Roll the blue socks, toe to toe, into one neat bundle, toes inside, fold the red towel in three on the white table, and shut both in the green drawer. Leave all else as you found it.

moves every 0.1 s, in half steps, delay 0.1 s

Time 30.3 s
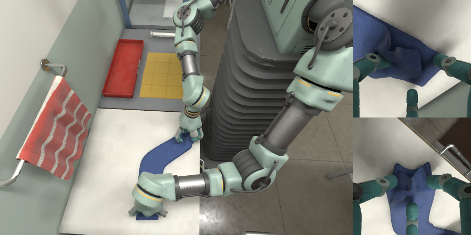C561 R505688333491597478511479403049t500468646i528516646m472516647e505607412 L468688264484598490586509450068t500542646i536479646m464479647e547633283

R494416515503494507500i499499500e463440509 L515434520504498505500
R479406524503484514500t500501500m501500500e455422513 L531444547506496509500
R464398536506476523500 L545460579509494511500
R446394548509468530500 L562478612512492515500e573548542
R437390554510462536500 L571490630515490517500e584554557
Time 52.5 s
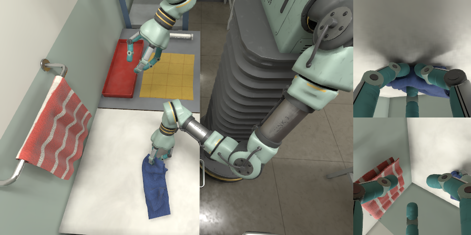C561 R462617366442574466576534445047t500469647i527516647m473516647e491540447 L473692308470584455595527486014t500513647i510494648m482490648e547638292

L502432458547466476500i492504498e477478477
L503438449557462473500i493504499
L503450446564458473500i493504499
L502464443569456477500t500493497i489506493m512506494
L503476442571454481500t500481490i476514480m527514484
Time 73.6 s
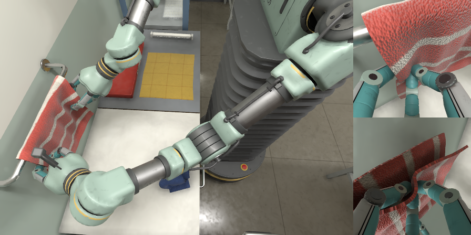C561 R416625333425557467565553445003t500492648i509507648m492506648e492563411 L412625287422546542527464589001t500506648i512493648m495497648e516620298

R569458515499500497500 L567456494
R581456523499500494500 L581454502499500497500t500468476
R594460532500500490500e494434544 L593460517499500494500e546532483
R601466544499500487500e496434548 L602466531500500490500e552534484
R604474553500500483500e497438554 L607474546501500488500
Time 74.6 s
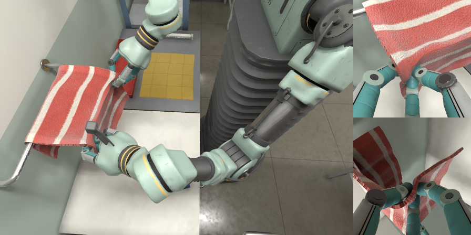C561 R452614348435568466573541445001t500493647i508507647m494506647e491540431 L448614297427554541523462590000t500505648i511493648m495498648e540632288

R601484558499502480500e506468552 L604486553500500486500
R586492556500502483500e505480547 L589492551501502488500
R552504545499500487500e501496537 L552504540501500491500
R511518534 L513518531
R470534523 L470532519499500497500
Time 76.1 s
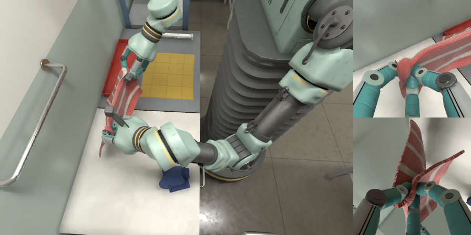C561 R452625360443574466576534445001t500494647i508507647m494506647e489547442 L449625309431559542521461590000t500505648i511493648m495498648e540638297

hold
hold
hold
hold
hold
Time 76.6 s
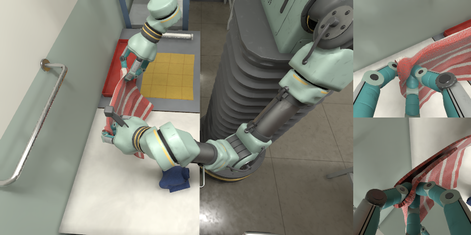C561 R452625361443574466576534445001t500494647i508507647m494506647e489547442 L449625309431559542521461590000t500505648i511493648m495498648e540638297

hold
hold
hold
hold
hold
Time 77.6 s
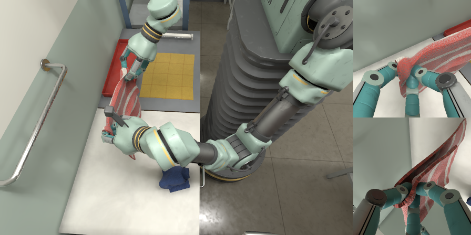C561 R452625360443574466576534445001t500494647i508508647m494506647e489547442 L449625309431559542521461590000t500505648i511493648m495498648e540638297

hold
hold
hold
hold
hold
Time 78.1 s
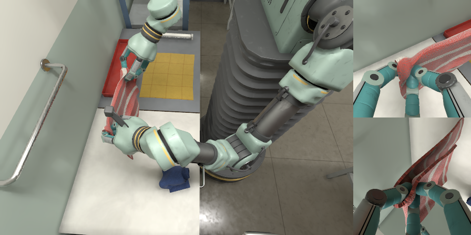C561 R452625360443574466576534445001t500494647i508507647m494506647e489547442 L449625309431559542521461590000t500505648i511493648m495498648e540638297

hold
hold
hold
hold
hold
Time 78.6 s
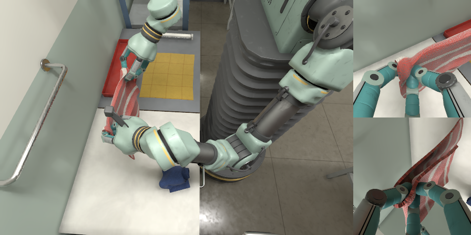C561 R452625360443574466576534445001t500494647i508507647m494506647e489547442 L449625309431559542521461590000t500505648i511493648m495498648e540638297

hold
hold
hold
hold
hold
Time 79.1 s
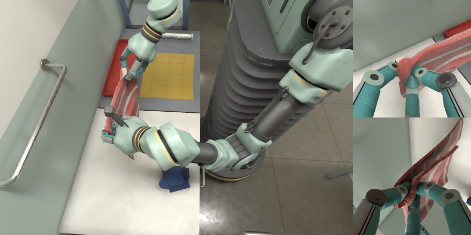C561 R452625360443574466576534445001t500494647i508508647m494506647e489547442 L449625309431559542521461590000t500505648i511493648m495498648e540638297

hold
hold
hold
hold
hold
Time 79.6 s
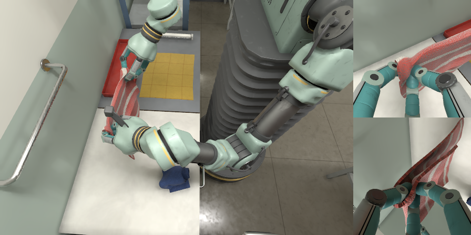C561 R452625360443574466576534445001t500494647i508507647m494506647e489547442 L449625309431559542521461590000t500505648i511493648m495498648e540638297

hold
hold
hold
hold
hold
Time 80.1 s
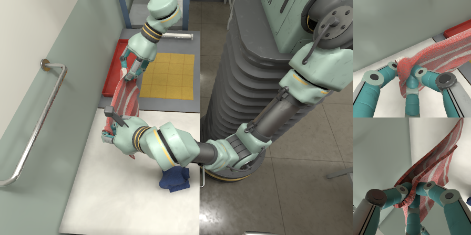C561 R452625360443574466576534445001t500494647i508507647m494506647e489547442 L449625309431559542521461590000t500505648i511493648m495498648e540638297

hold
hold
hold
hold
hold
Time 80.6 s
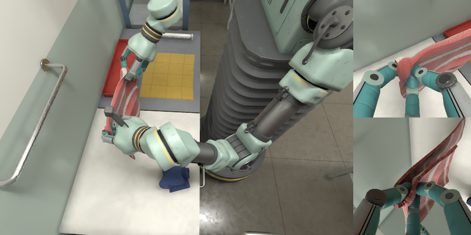C561 R452625360443574466576534445001t500494647i508507647m494506647e489547442 L449625309431559542521461590000t500505648i511493648m495498648e540638297

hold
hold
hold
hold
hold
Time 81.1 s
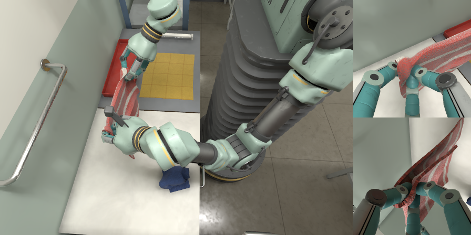C561 R452625360443574466576534445001t500494647i508507647m494506647e489547442 L449625309431559542521461590000t500505648i511493648m495498648e540638297

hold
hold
L503498499
R502508501 L504506498
R504520501499502497500 L505520496501498498500
R510542500499502494500 L511540495501498496500
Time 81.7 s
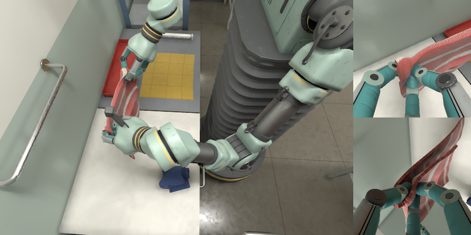C561 R452626360443575466576534445001t500494647i508507647m494506647e489548442 L449626309431559542521461590000t500505648i511493648m495498648e541638298

R517558500500502493500e494546491 L517556492500498493500e523520520
R533568498500500490500e495550489 L534564492498500492500e536524517
R548568496499500487500e495548489 L551564493500500490500e549526514
R564564498500500486500e497546491 L568560493500500490500e562524505
R574558497498500484500e497546493 L577556494500498490500
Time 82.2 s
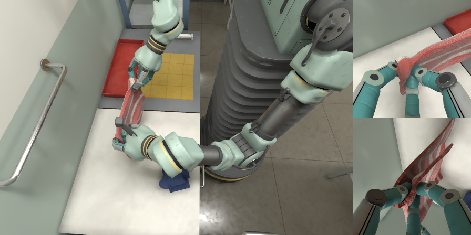C561 R459639359448579466578527444001t500494647i508507647m494506647e488557440 L456639308434563542518460590000t500505648i511493648m495498648e549643301

R579558498500500486500e499546494 L579556493498498489500
R578560499498500484500e501550488 L578558495498498489500
R575564500500500486500 L575562496499500487500
R573566499499500487500 L574566494499500487500
R572568498499500487500 L573566496501500488500
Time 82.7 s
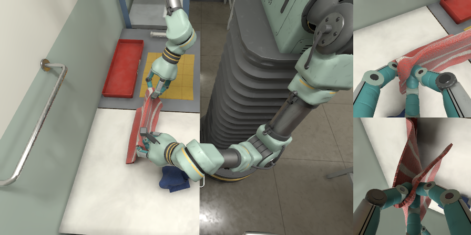C561 R474651359457583465581519444001t500494647i508508647m495507647e488567439 L471651307439568541515459590000t500505648i511493648m495498648e565647302

R569566498499500487500e506560487 L571562495500500490500e564512519
R559558499500500490500 L560554497500500490500
R543548500501500491500 L543544498498500492500
R511538502500500493500 L510536500498500489500
R478530504 L478530500498498489500
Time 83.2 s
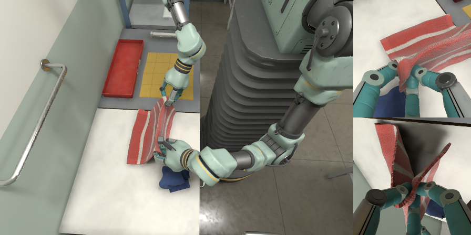C561 R485663358463586465582513444001t500494647i508508647m495507647e489577437 L482663307444572541512458590000t500505648i511493648m495498648e575649305

R445528506499500494500e502514511 L443526502498498484500e427494497
R422530508e500510510 L423526503498498482500e406488497
R410532509501500496500 L410528504497500479500e389480497
R407534509501500496500 L408530503499500477500e384474496
R412536508501500496500 L413532504499500477500e386468500
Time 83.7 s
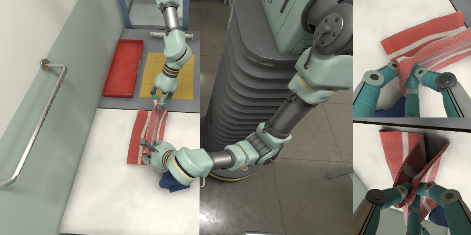C561 R471669359466587465582510444001t500494647i508508647m495507647e490579438 L467669307454579541507458590000t500505648i511493648m495498648e558646304

R420542508499500494500 L420538504499500477500e394466503
R432550507 L433546503497498479500e406468507
R442558507498500496500 L443556502497498479500e417468509
R452562506499500497500 L453560502498498482500e428470509
R459562506499500497500 L460560502497500483500e434470508
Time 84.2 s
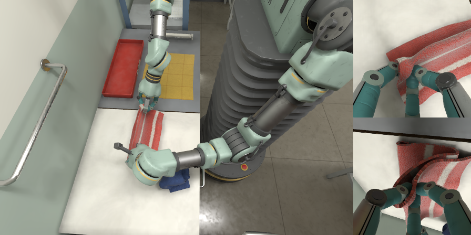C561 R457680359470588464583506444001t500494647i508508647m495507647e491585435 L454680308466585540500457590000t500505648i511494648m495498648e541641305

R469552506 L471550500497500486500
R478538504 L481538499i460523463
R488522504500500500500 L490520500
L497506501498498499500
L500498500
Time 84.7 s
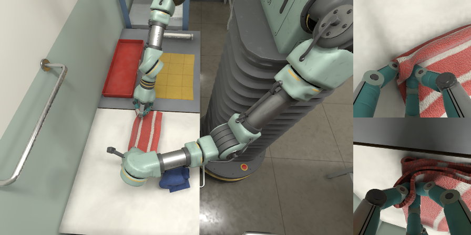C561 R452688360471589464583505444001t500494647i508508647m495507647e493591431 L450688308472587540498458591000t500505648i511494648m495498648e534638306

hold
hold
hold
R507486504 L506484499501500503500
R512468503501500503500 L511466498500500507500
R519440503501500506500 L518438498500500514500
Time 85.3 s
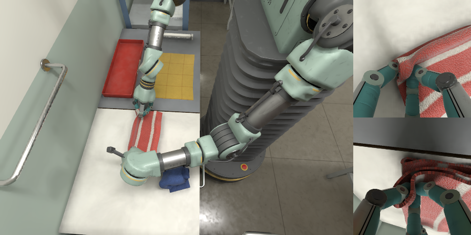C561 R453686360471589464583505444001t500494647i508508647m495507647e493590432 L450686308471587540498458591000t500505648i511494648m495498648e535638306

R524416504502500508500 L526414498500500522500
R527394504502500511500e480426530 L528394497500500529500
R527382504501500513500e480416525 L528382497502500533500
R524376504502500516500e483408522 L524376497503500536500
R519376503502500516500e488410518 L521376497503500536500e532508488
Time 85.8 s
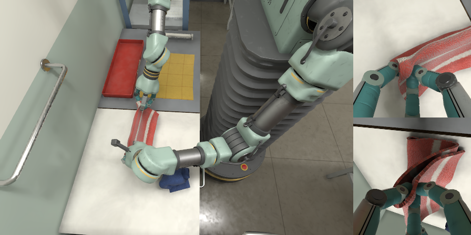C561 R458667360465587465582511444001t500494647i508508647m495507647e489576438 L454667308455580540506458591000t500505648i511494648m495498648e544642304

R515382503500500517500i466477466e491416513 L518380498503500536500e524506490
R513390502500500517500 L516388498502500533500e517502490
R513404502500500517500 L514402497501500527500e511500488
R513420502502500516500 L514418497501498523500
R511440502501500513500 L511438498502498516500
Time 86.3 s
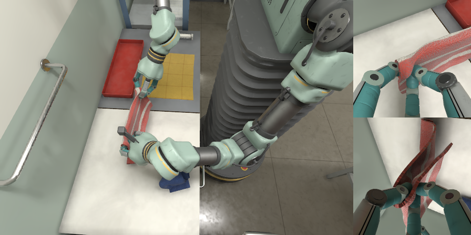C561 R460646359455582465581520444001t500494647i508508647m495507647e488560440 L456646308440568541515459590000t500505648i511493648m495498648e549643302

R508458503500500510500 L508456498502500511500
R505476503 L506472499
R502486504
hold
hold
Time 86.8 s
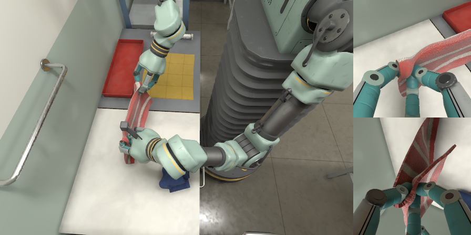C561 R461641359452580465580524444001t500494647i508508647m495507647e488557440 L457641308437565542517459590000t500505648i511493648m495498648e550643301

hold
hold
hold
hold
hold
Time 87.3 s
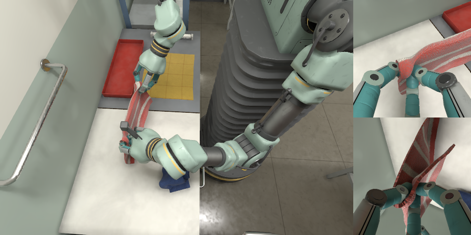C561 R461641359452580465580524444001t500494647i508508647m495507647e488557440 L457641308437565542517459590000t500505648i511493648m495498648e550643300

hold
hold
hold
hold
hold
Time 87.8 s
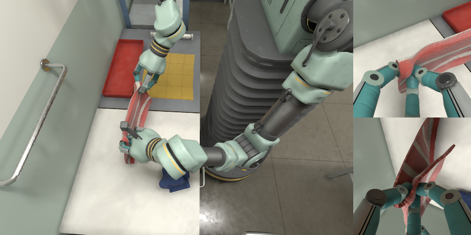C561 R461641359452580465580524444001t500494647i508508647m495507647e488557440 L457641308437565542517459590000t500505648i511493648m495498648e550643300

hold
hold
hold
hold
hold
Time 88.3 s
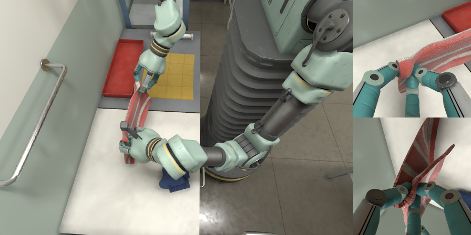C561 R461641359452580465580524444001t500494647i508508647m495507647e488557440 L457641308437565542517459590000t500505648i511493648m495498648e550643300

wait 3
R492496504502500501500 L496494499499498502500
R485492504502500504500 L490490500498498503500
R472484505503502507500 L478484500498498506500
R467478506503502509500 L471476500497498508500
R465472505502502511500 L471470500499498509500e466490511
R472468505502500511500 L476464500499500509500e468488508
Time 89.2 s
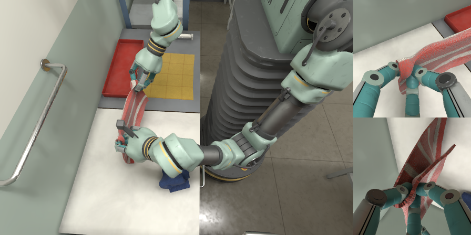C561 R456638360448579466578528444001t500494647i507508647m495507647e488555440 L453638308434563541518460590000t500506648i511493648m495498648e546642302

R481464504500500510500 L483462500500500507500e473490504
R488464504500500510500 L490462500500500507500
R494470506 L496468499
R497478505501500506500 L498474499
R498484503
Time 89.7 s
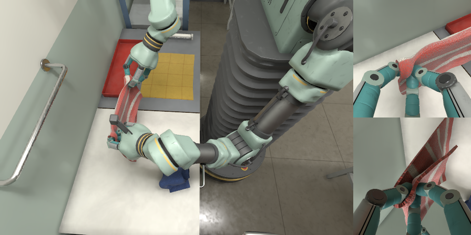C561 R453633360444576467577532445001t500494647i507508647m495507647e488552440 L450633308432561541520461590000t500505648i511493648m495498648e543641302

R498490503501500503500
hold
hold
hold
hold
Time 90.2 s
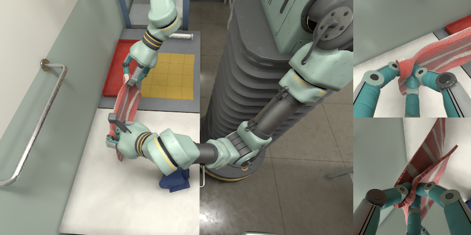C561 R453631360444576467577533445001t500494647i507508647m495507647e489551440 L450631308432560541520461590000t500505648i511493648m495498648e542640301

hold
hold
R501498503
Re500498493
hold
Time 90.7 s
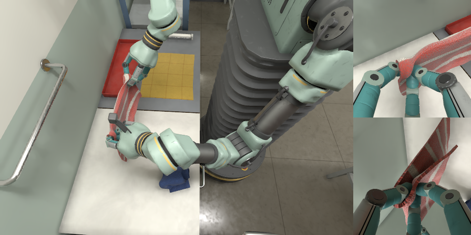C561 R453631360444576467577533445001t500494647i507508647m495507647e489551440 L450631308432560541520461590000t500505648i511493648m495498648e542640301

hold
hold
hold
hold
hold
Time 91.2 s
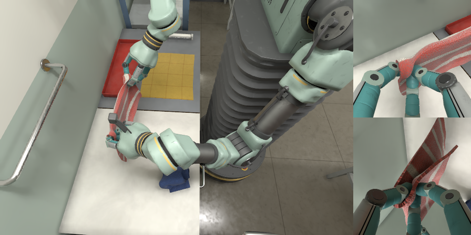C561 R453631360444576467577533445001t500494647i507508647m495507647e489550440 L450631308432560541520461590000t500505648i511493648m495498648e542640301

hold
hold
hold
hold
hold
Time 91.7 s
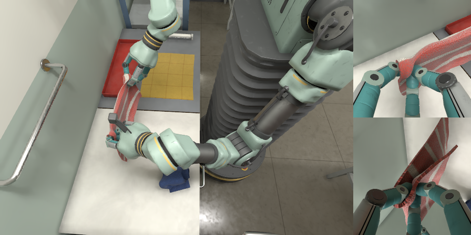C561 R453631360444576467577533445001t500494647i507508647m495507647e489550440 L450631308432560541520461590000t500505648i511493648m495498648e542640301

hold
hold
hold
hold
hold
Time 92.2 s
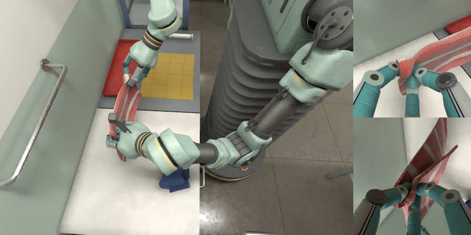C561 R453631360444576467577533445001t500494647i507508647m495507647e489550440 L450631308432560541520461590000t500505648i511493648m495498648e543640301

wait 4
Re501496496
Re503476481
Re509450462
Re513436449
Re517432439
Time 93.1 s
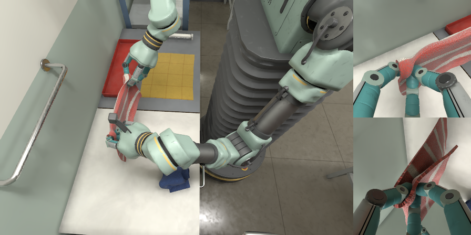C561 R453631360444575466577533445001t500494647i507508647m495507647e490544436 L450632308432560541520461590000t500505648i511493648m495498648e542640301

Re520436434
Re522440435
R509502504 L511500498
R524510504499500497500 L523508499501498498500
R549526502500500493500 L548522496501498496500
